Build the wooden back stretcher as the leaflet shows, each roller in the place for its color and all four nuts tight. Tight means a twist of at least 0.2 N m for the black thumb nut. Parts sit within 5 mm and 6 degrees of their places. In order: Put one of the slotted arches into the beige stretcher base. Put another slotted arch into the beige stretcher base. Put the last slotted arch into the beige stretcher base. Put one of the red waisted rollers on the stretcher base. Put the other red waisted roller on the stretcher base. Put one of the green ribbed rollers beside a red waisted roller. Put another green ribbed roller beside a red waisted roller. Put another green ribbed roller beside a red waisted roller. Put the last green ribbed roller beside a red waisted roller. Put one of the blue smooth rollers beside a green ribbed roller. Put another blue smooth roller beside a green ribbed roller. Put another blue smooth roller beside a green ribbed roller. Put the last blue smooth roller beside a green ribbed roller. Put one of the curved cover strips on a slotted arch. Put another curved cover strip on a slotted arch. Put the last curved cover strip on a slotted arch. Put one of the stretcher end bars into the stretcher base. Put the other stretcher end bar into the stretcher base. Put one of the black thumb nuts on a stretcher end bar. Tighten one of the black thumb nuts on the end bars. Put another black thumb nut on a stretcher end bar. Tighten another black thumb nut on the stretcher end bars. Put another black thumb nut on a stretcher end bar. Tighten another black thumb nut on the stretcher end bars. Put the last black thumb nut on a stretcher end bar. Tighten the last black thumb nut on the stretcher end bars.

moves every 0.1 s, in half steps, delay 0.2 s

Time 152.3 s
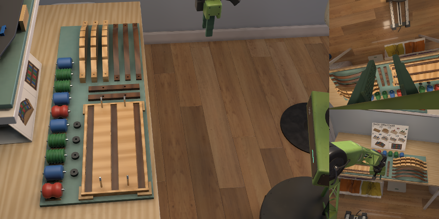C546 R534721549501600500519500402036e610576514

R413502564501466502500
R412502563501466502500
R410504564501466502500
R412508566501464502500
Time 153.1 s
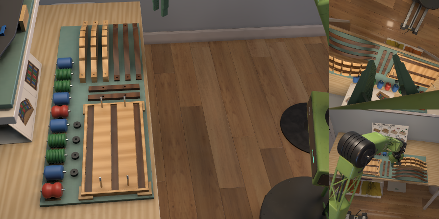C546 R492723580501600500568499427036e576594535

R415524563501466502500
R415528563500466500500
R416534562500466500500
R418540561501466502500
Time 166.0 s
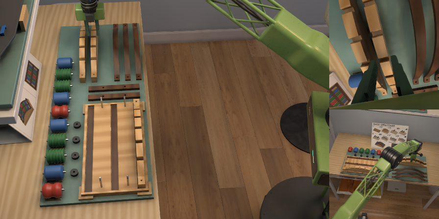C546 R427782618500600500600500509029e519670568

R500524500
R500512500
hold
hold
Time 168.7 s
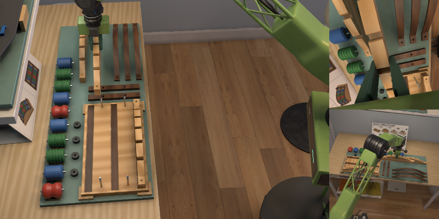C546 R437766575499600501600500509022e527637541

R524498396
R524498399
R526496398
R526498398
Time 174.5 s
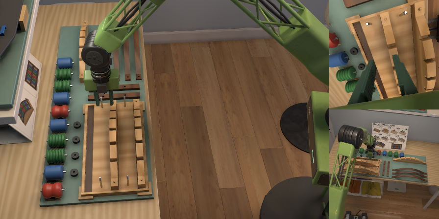C546 R448773519500600500600500509036e528627509

R466500601
R467500603
R466500604
R467502603
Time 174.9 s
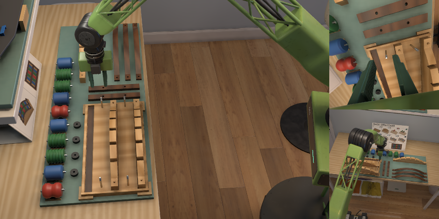C546 R442773539500600500600500509036e526631519

R466502601
R464500603
R464500603
R466500601
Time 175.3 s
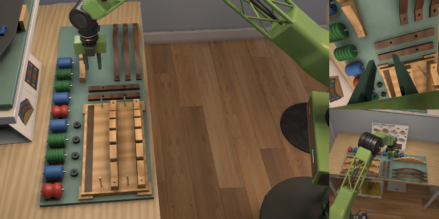C546 R433773565500600500600500509036e522642536

R466500601
R467500603
R467502603
R466502601
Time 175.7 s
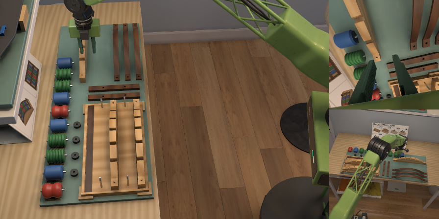C546 R427773585501600500600499509036e520650546

R467502600
R468502595
R474512577
R481524553
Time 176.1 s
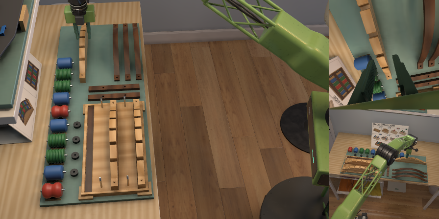C546 R419773610501600500600500509036e516670562

R490518526
R496506508
hold
R500500500
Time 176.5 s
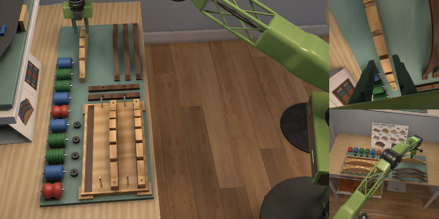C546 R416776617500600500600500509036e514678567

hold
hold
R500520500
R498542501
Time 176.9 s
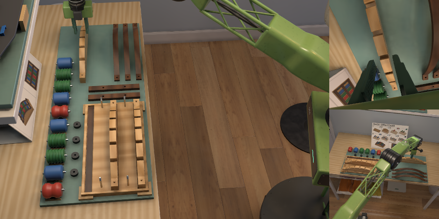C546 R416776617500600500600500509036e514678567

R498550501
R500544500
R500532500
R500522500
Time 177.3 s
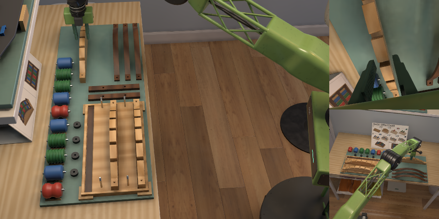C546 R416784617500600500600500509036e513682567

R502512499
hold
hold
hold
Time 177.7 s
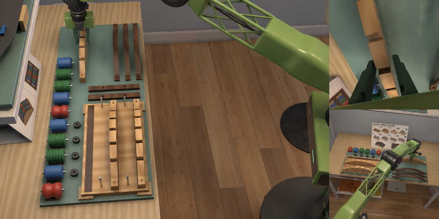C546 R416789617500600500600500509036e512684568

R500500500500500500477
hold
hold
hold
hold
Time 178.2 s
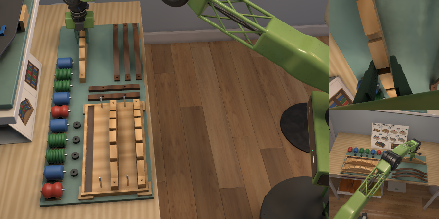C546 R416789617500600500600500509022e512684568

hold
hold
hold
R500466500
R501432494
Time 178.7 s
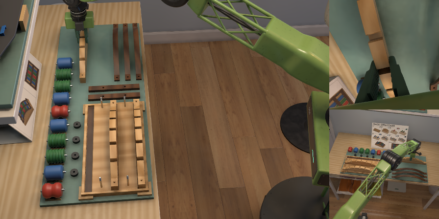C546 R416789617500600500600500509022e512684568

R505414471
R509426441
R514452415
R516476398
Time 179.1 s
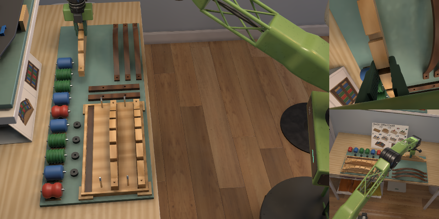C546 R417774611500600500600500509022e515672562

R516494392502500499500
R518496391
R519496393500500500500
R519496393
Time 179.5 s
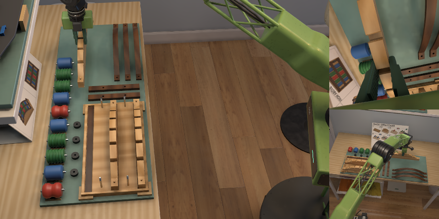C546 R420771590500600501600500509022e517660552

R518498391
R516496392
R518498394
R519498393
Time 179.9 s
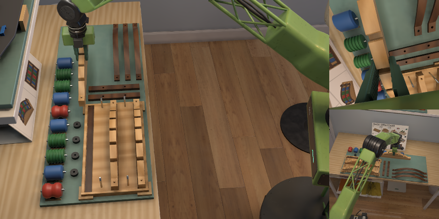C546 R424771563500600501600500509022e519646534

R518498391500500500500
R518496391
R519498393
R518498394
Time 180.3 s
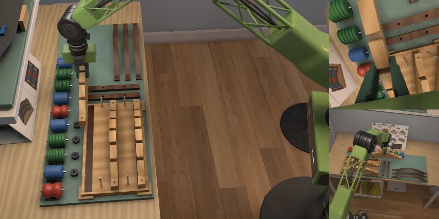C546 R429771539500600501600500509022e520639520

R518498394502500499500
R516498392
R518496391
R519498393
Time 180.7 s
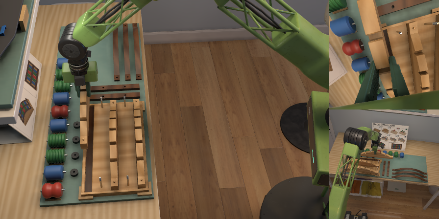C546 R432772515500600502600500509022e521635505

R516504395
R515516404
R512530434
R506542469
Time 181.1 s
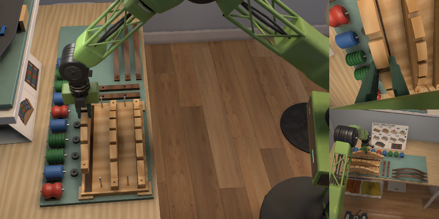C546 R436773492500600502600500509022e522633491

R503532490
R500512497
hold
hold
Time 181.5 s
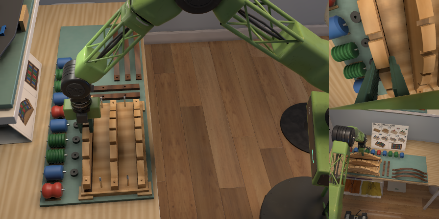C546 R437780487500600502600500509022e520636489

R500498503
R500496513 B500500503
R501498527500504500500 B500500508
R501498540500506500500 B500500512
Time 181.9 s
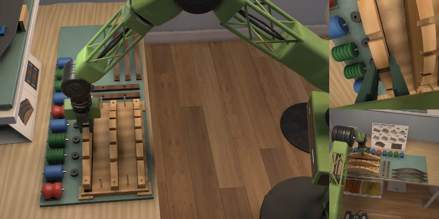C546 R437780488500600502600500509022e520636489

R500498548500506500500 B500500516
R500496553500506500500 B500500517
R500496550501506502500 B500500516
R500498542501504502500 B500500513
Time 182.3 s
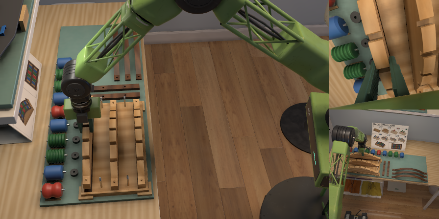C546 R437780488500600502600500509022e520636489

R500498527500504500500 B500500509
R501498512
hold
hold
